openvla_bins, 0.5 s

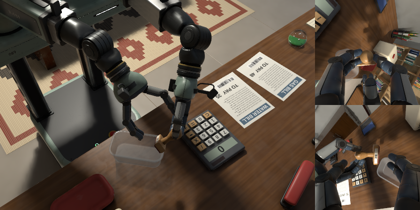R -4 44 815, 59 79 19, -81 55 21, 95, tips 0 -57 146, 12 56 146, -12 56 146. L 50 69 818, -18 96 20, -15 17 -97, 22, tips 0 20 145, 12 -19 147, -12 -19 147. Camera 859, -1 -61 -79

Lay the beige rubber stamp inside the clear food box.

149 153 135 126 134 129 183 128 128 128 128 127 129 128 127 129 128 128 128 128 128 128 15 128 128 128 128 128 128 128 128 128
